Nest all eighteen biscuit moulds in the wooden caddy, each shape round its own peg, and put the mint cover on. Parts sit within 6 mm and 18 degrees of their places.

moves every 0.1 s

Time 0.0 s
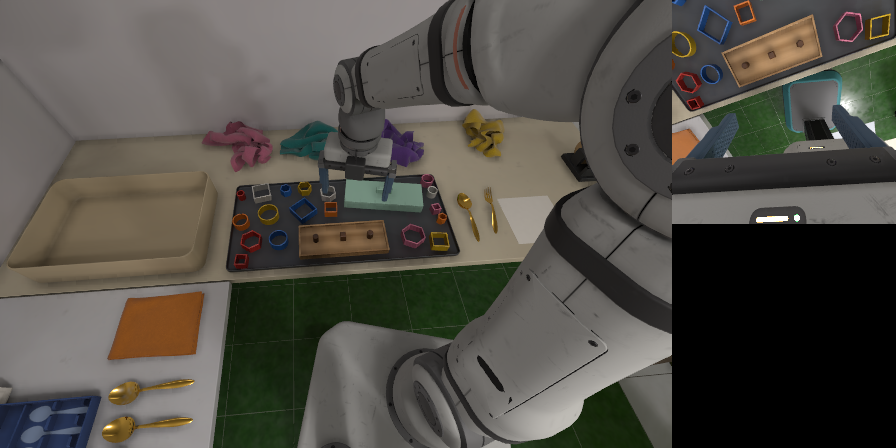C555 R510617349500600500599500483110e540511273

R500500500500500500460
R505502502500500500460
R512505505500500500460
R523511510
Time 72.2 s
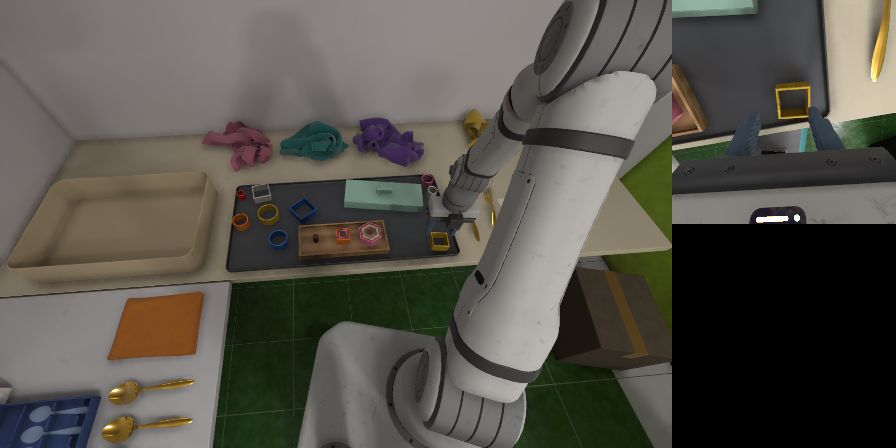C555 R573673360499600500600501497056e561531319

R508508500
hold
R500500500
hold
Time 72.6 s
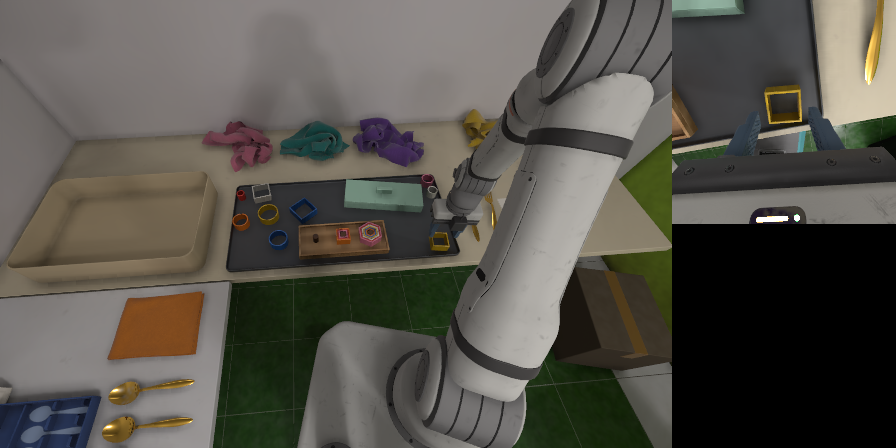C555 R575675360500600500600500497056e563532321

R500501500
R500505500
R500510500
R500515500
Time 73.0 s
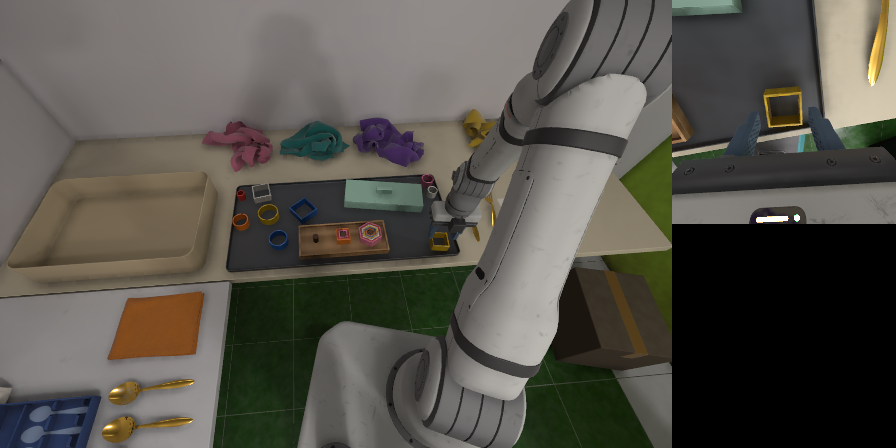C555 R575678360500600500600500497056e564534322

R500518500
R500517500
R500512500
R500506501
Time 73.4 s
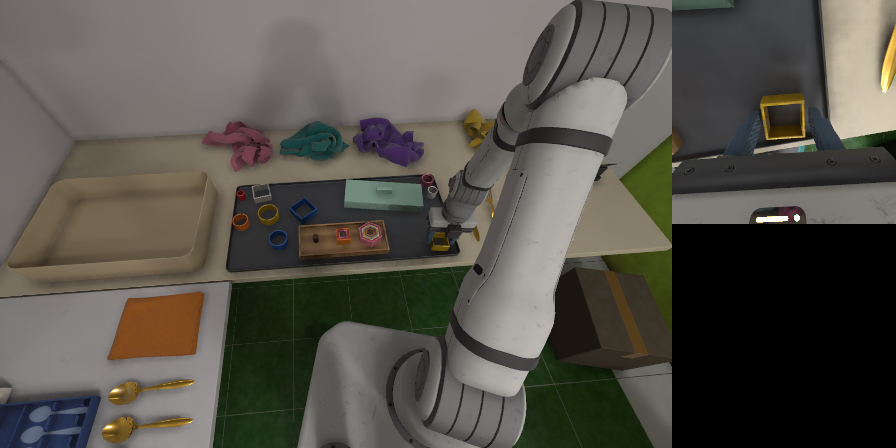C555 R575685360500600500600500497056e565538327

hold
R500500500
R500499499500500500479
hold
R500500500
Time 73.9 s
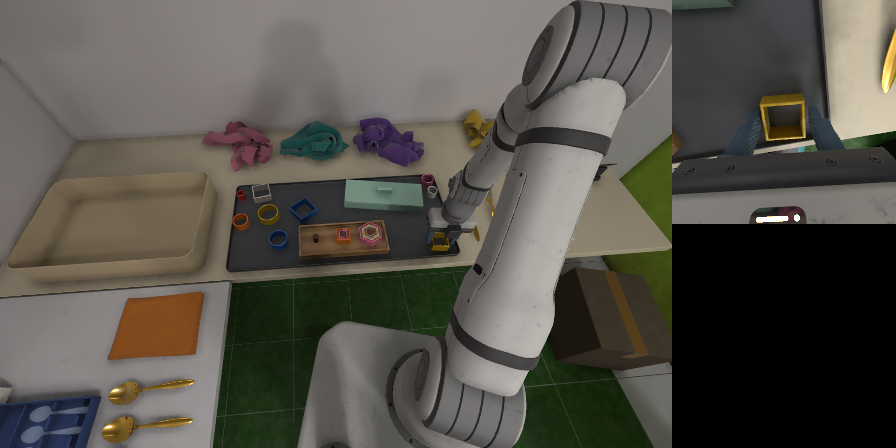C555 R575685360500600500600500497052e565538327

hold
hold
hold
R500499500
R497492500
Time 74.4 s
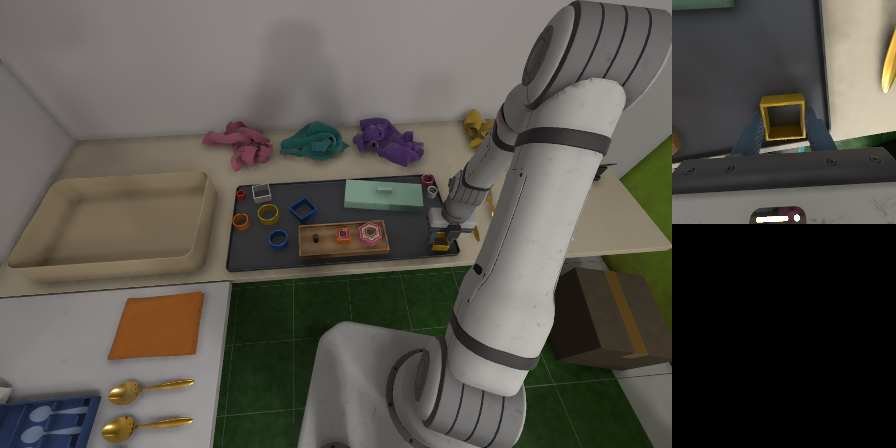C555 R575685360500600500600500497045e565538327

R492484500500499500500
R478478500
R465476501500498500500
R455479501500498500500
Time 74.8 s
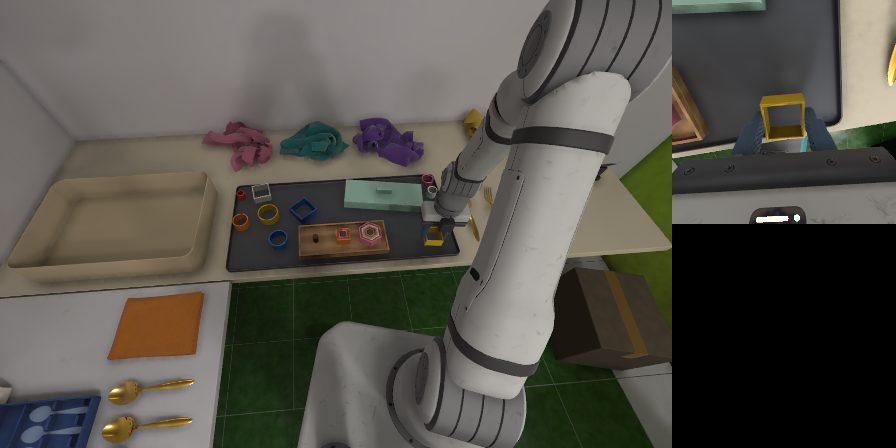C555 R567677361500600500600500498045e558532322

R450484501500497500500
R447488501500497501500
R446491501500497501500
R446494502500497501500
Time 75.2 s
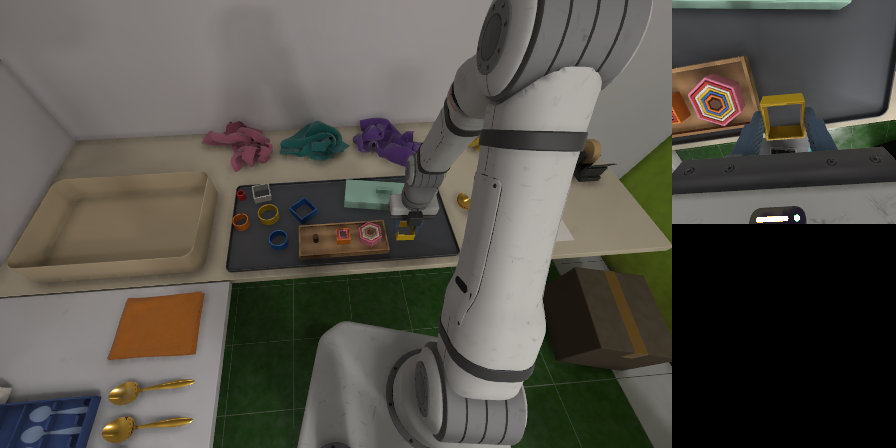C555 R545671361501600500600499502045e545528318

R446496502
R445497502500498501500
R445499502500497501500
R448501501500497501500
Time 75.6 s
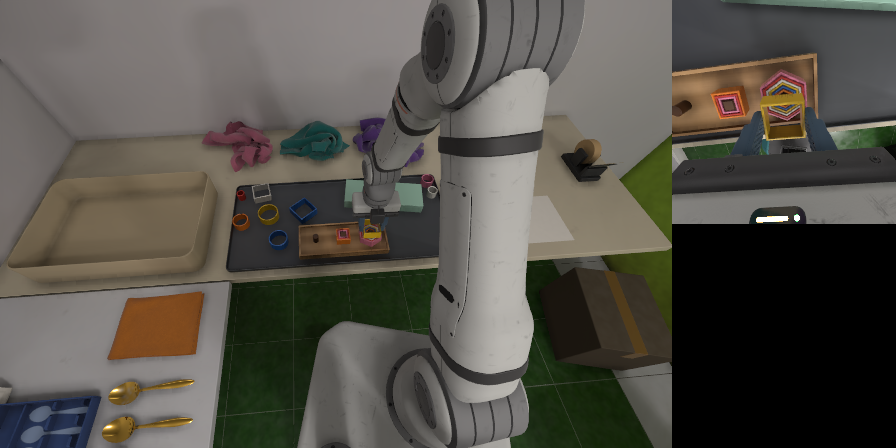C555 R525670362500600500600499505045e532528317

R453503502499497500500
R465505501
R477506501500499501500
R489504501
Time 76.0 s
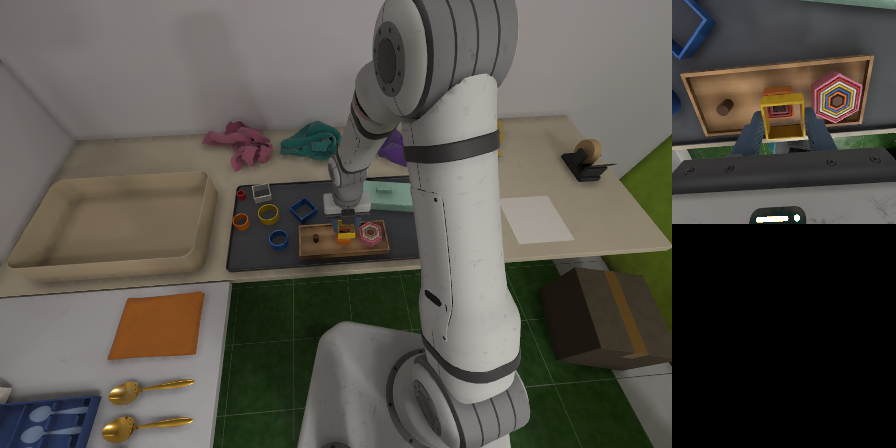C555 R508671362501600499600499509045e523531318

hold
R500500500
hold
hold
R500502500
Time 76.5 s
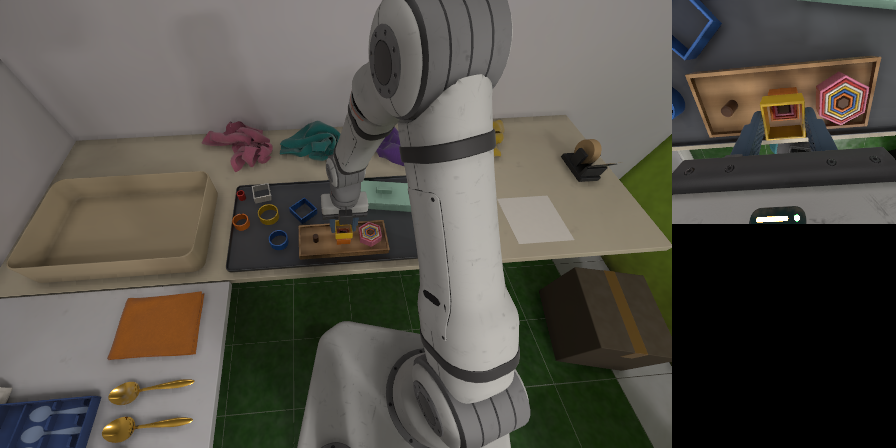C555 R506672362500600500600500509045e522531319

R500504500
R500505500
R500505499
R500505499
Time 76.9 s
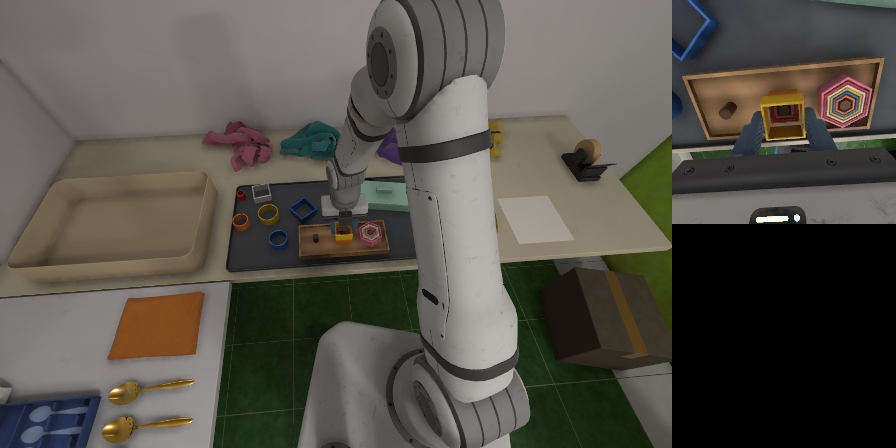C555 R506674362500600500600500509045e522533320

R500505500
R500505500
R500505500
R500506500
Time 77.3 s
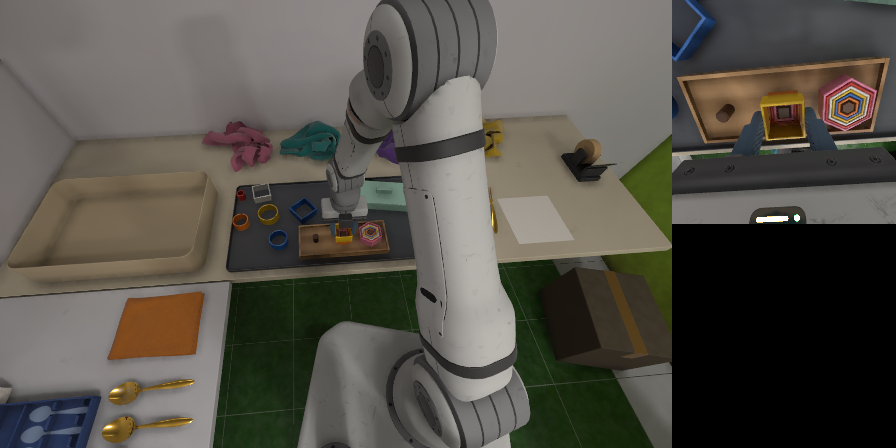C555 R506676362500600500600500509045e521534321

R500506500
R500506500
R500505500
R500505500
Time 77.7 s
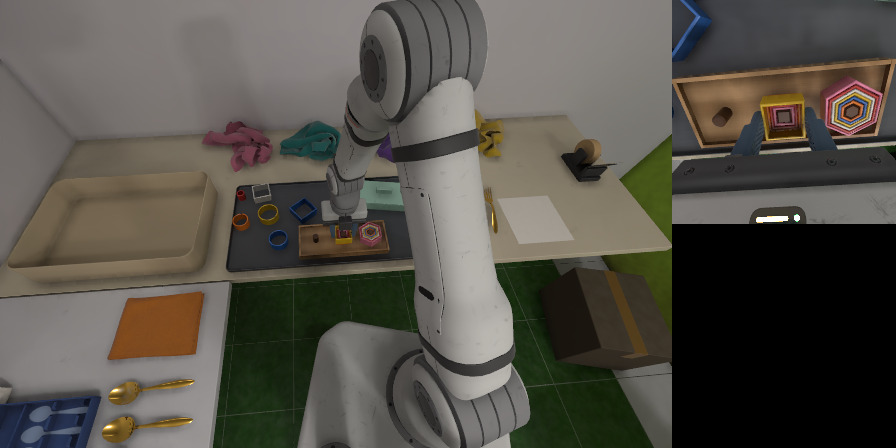C555 R506679362500600500600500509045e521536323

R500506500
R500506500
R500505500
R500503500
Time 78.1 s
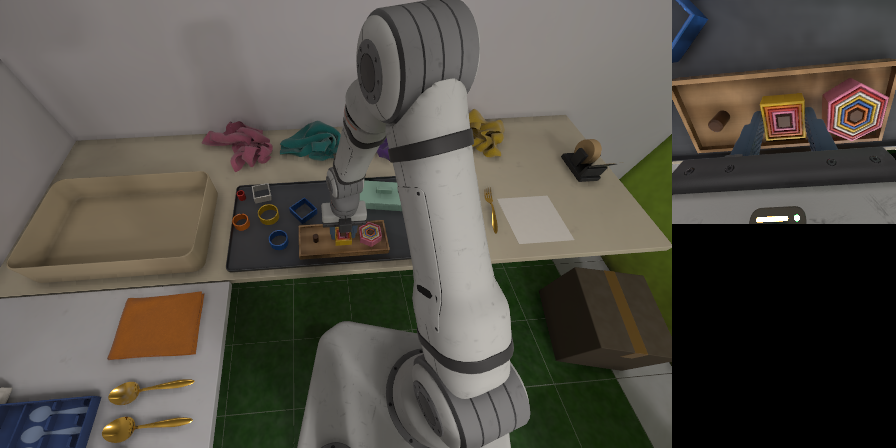C555 R506681362500600500600500509045e520537325

hold
hold
R500500500500500500510
R500499500500500500507
R500491500
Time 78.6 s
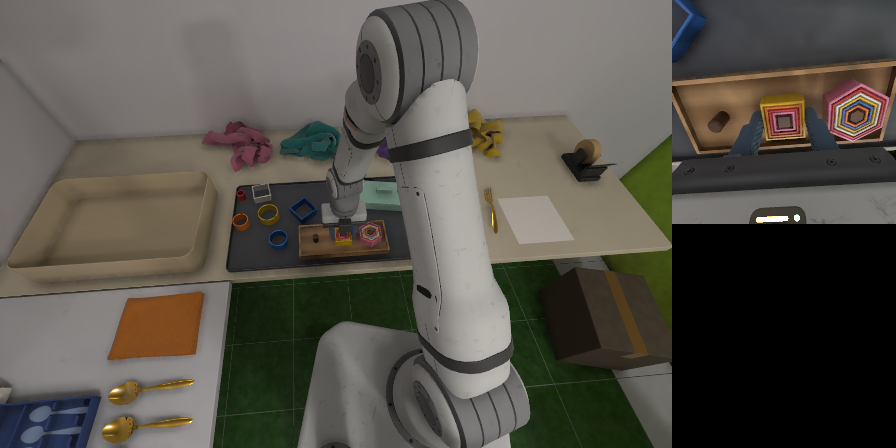C555 R506681362500600500600500509052e520537325

R500483500
R498480501
R494481504500499500511
R483484511500498500500
